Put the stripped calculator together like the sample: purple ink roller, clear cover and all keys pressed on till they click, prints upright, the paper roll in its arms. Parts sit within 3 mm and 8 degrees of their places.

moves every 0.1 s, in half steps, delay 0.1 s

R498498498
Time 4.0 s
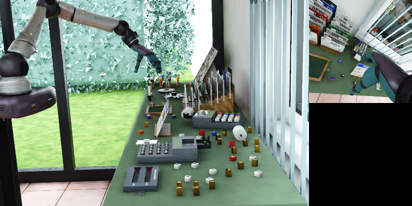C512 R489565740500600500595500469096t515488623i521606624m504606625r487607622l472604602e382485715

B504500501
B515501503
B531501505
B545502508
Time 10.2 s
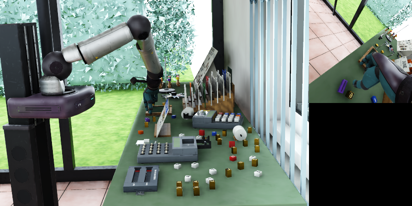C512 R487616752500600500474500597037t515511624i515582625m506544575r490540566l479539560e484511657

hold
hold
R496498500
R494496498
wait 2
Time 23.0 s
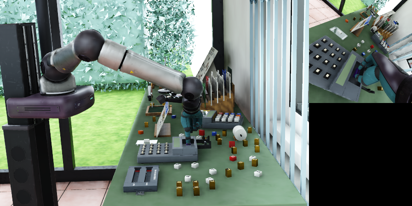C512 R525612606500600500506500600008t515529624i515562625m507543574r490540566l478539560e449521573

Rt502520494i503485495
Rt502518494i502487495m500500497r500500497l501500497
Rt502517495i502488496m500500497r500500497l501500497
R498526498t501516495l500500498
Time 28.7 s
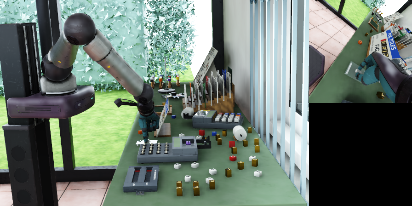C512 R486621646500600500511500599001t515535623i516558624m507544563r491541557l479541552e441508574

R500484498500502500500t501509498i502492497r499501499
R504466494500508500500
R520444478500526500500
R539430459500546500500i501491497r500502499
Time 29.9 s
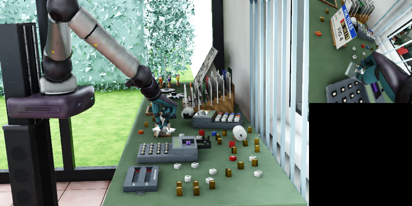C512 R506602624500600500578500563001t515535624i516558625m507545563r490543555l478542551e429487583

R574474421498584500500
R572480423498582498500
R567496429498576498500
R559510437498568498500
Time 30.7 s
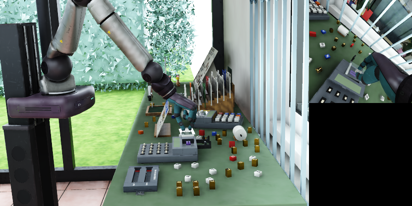C512 R525601606500600500600500498001t515535624i516558625m507545563r490543555l478542551e444479602

R498506500
hold
hold
hold
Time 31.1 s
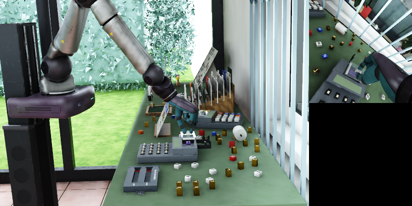C512 R525603605500600500600500495001t515535624i516558625m507545563r490543555l478542551e446480603

R498510500500506500500t502511496i501489496
R496520500500510500500t503514495i502486495
R496528502500510500500
R498528502t502514495i503485495
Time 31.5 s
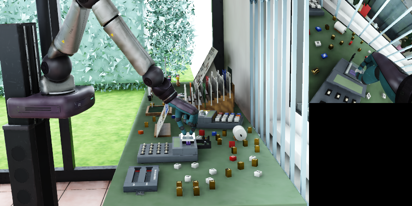C512 R525605605500600500600500492000t516536623i516558625m507545563r490543555l478542551e447480603

R498528500
R498528500
R498528500
R498528500
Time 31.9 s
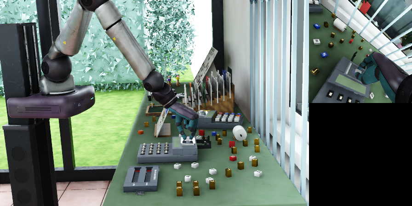C512 R525609605500600500600500490000t517536623i517557625m507545562r490543555l478542551e450483603

hold
hold
R494522502
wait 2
R494510502
R494498500
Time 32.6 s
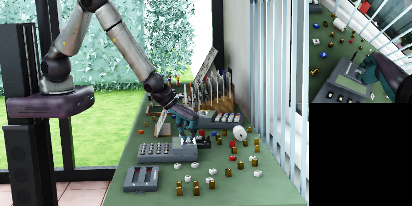C512 R525610605501600500600499490001t516535623i518556625m507545562r490543555l478542551e451484602

R494494500
R494492500
R496492502500500500500
hold
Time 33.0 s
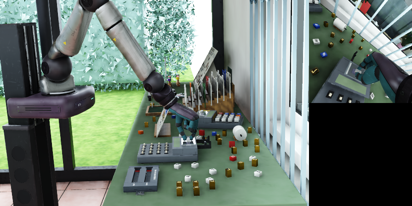C512 R525610605500600500600500490001t516535623i517557625m507545562r490543555l478542551e450483602

Rt500514496i501485494
hold
R496496500
hold
R496494498t501511496i502489495
R496492498t501503499i501496499
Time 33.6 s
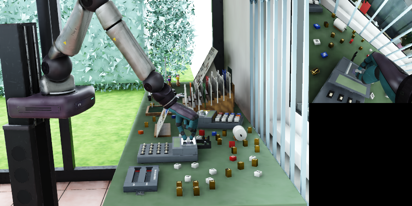C512 R525609605500600500600500490000t515536624i516558625m507545562r490543555l478542551e450483602

R498486498t500499500i500501500
R498480498t500496500i500502500
R498476500t500494500i499504499
R498472500t500494500i499505500m500499505r500498504l500498504
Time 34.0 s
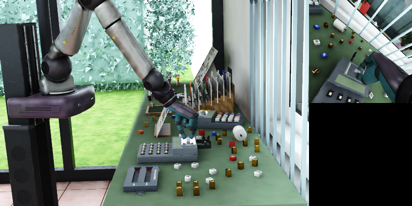C512 R525608605500600500600500490003t515534624i516560625m507545563r490543555l478542551e450482603

R498468500m500499504l500499503
R498466500m500499508r500498507l501498506
R498468500i500501500m499500505l501499504
R498476502r500500502l500500503
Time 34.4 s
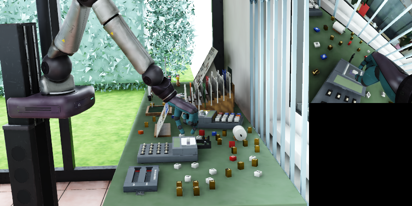C512 R525602605500600500600500490010t515529624i515565625m507544570r490541562l479539557e447478606

Rm500500502r500500502l500500502
Rm500500502r500500502l500500502
R500498500m500500502
Rm500500502r500500502
Rm500500502
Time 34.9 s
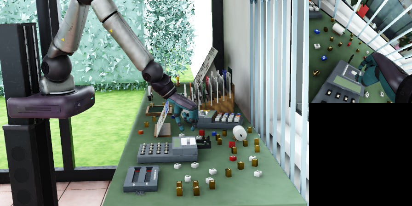C512 R525601605500600500600500490010t515529624i515565625m506544572r490541564l478539559e446477607

Rr500499501 B500499500
B503493500
B508482500
R498500496 B515468499
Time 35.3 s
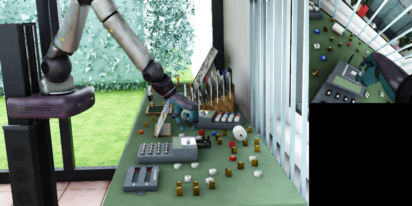C512 R525601605500600500600500490010t515529624i515565625m506543574r490540566l478539559e446477606

B521456499
B526447499
B528443499
B527442499
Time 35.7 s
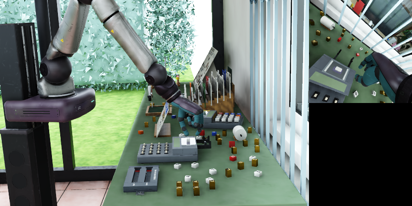C512 R529601583500600500600500490010t515529624i515565625m506543574r490540566l478539559e451477581

B525446499
B522453499
B518463499
B512475500
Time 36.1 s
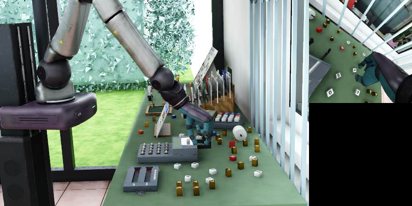C512 R533601561500600500599500490010t515529624i515565625m506543574r490540566l478539559e454477564

B505489500
hold
hold
hold
